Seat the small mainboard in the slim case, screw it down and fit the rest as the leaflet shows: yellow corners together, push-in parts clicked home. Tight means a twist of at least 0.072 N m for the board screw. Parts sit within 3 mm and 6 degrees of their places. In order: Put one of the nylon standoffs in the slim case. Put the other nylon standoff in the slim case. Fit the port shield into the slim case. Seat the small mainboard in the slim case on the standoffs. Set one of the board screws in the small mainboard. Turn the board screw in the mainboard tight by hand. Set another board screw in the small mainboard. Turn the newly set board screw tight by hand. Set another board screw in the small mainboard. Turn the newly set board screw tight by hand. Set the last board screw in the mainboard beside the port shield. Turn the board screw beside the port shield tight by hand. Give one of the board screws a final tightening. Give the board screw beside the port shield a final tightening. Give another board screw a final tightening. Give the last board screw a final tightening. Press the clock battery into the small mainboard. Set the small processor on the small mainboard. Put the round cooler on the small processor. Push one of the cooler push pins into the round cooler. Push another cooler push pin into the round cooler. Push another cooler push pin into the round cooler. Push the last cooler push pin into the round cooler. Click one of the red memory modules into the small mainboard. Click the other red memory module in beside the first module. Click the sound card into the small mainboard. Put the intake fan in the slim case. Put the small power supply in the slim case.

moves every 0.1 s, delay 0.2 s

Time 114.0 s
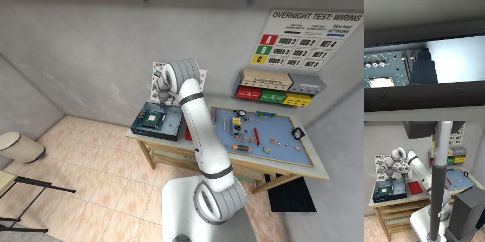C550 R473669410500600500599500510000e504557342

R500504500500440500500
R500504500500440500500
R500503500499440500500
R500503500499440500500
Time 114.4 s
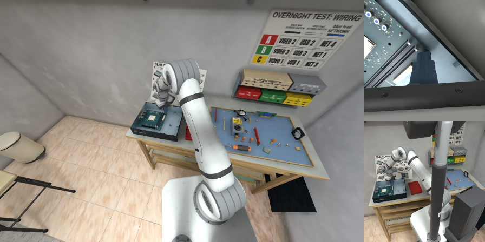C550 R473669411500600500563500578000e505557342

R500504500500440501500
R501504499500440501500
R501504499500440500500
R500504500500440500500
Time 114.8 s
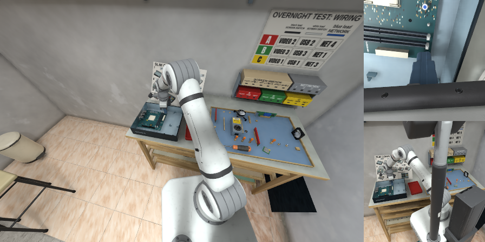C550 R473669411500600500479500598000e505557342

R499504500500440500500
R500504500500440501500
R500504500500440501500
R500504500500444500500
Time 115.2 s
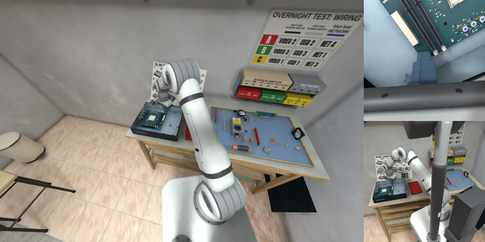C550 R473669411500600500406500534000e504557342

R500507500500465500500
R500510500500491500500
R501509500500523500500
R500508500500548500500
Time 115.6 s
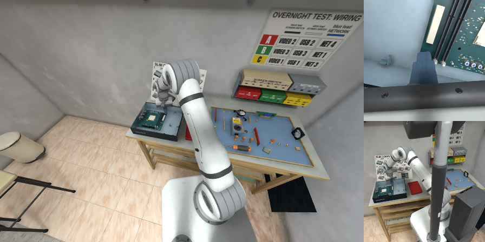C550 R473670411500600500402500482000e504558342

R500508500500559500500
R500508500500561499500
R500508500500561499500
R500508500500561500500
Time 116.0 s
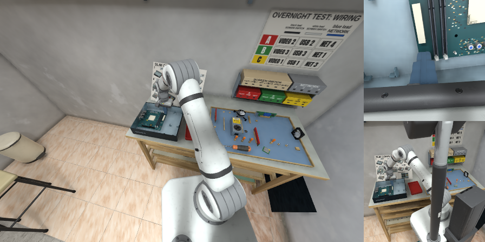C550 R473670411500600500412500547000e504558342

R500508500500561500500
R500508500500562500500
R500508500500562500500
R500508500500561500500
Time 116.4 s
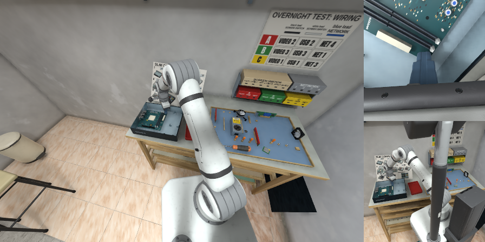C550 R473670411500600500482500598000e504558342

R500508500500561499500
R500508500499561499500
R500508500500561500500
R500508500500561500500
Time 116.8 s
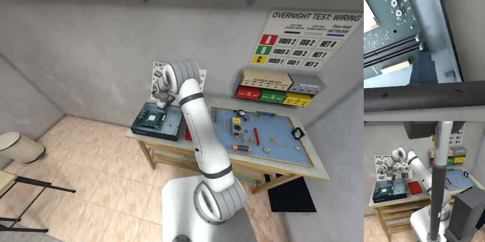C550 R473670411500600500566499575000e504558342

R500508500500562500500
R500508500500562500500
R500508500500561500500
R500508500500561500500
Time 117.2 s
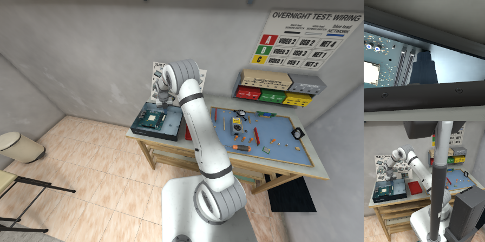C550 R473670411500600500600500496000e504558342

R500507500500561500500
R500507500500561499500
R500507500500562499500
R500507500500562500500
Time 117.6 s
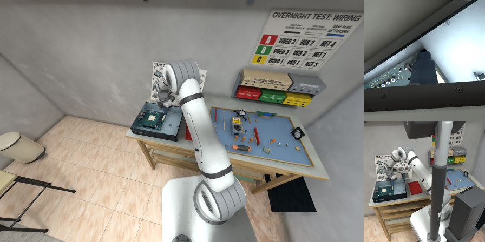C550 R473670411500600500550500413000e504558342

R500507500500561500500
R500507500500561500500
R501507500500561499500
R501507500500557499500
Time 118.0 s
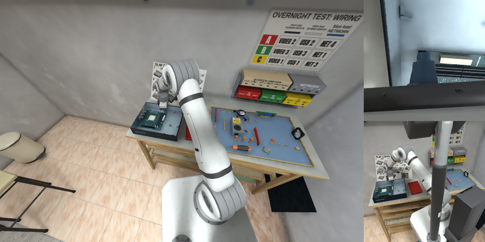C550 R473670411500600500474500403000e504558342

R501507500500537500500
hold
hold
R501507500500501499500
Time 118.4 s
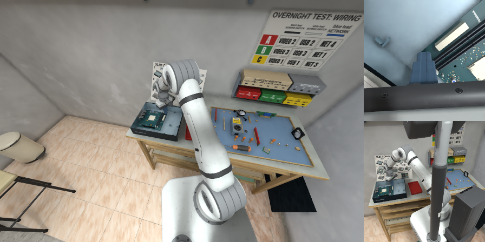C550 R473670411499600500421499439000e504558342

hold
hold
R501504500
R501501500500496500500
